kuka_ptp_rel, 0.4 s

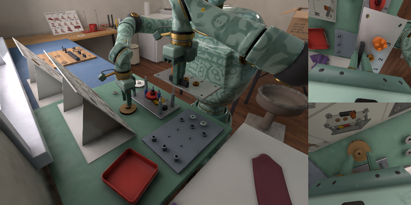R joints 121 10 -113 74 -97 89 -146, 594 -40 53, 1 0 -100, -2 -100 0, 40. L joints 121 38 -78 109 159 -135 -136, 474 158 213, 0 0 -100, -99 -16 0, 12. Torso joints 183. Base. Camera 791 510 461, -43 -68 -59, -84 54 -1

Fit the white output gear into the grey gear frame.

R: PTP_REL {A1 4.48, A2 12.43, A3 -1.30, A4 12.06, A5 -0.77, A6 0.25, A7 -1.19}
L: PTP_REL {A1 -0.02, A2 0.09, A3 0.03, A4 0.04, A5 0.00, A6 -0.01, A7 -0.04}
L: GRIP(0.0)
